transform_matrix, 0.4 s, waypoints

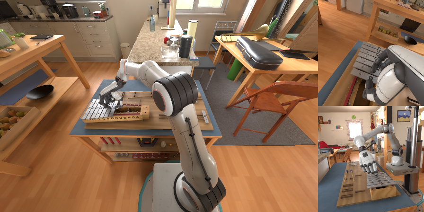R 478 462 810, -32 -2 -95, 4 100 -4, 13, tips 24 42 155, 25 89 156, 9 64 89, -14 61 79, -31 59 72. Base. Head 0 48. Camera 20 158 1348, 67 0 -74, 0 -100 0
matrix: -0.946 0.042 -0.323 0.478 0.051 0.998 -0.020 0.462 0.321 -0.036 -0.946 0.810; gripper: 0.013; thumb: 0.024 0.042 0.155; index: 0.025 0.089 0.156; middle: 0.009 0.064 0.089; ring: -0.014 0.061 0.079; little: -0.031 0.059 0.072
base: 0.000 0.000 0.000
head: 0.001 0.836

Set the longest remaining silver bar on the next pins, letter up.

matrix: -0.946 0.042 -0.323 0.478 0.051 0.998 -0.020 0.457 0.321 -0.036 -0.946 0.822; thumb: 0.025 0.042 0.155; index: 0.025 0.090 0.156; middle: 0.009 0.064 0.091; ring: -0.014 0.061 0.080; little: -0.032 0.059 0.073
head: 0.003 0.837
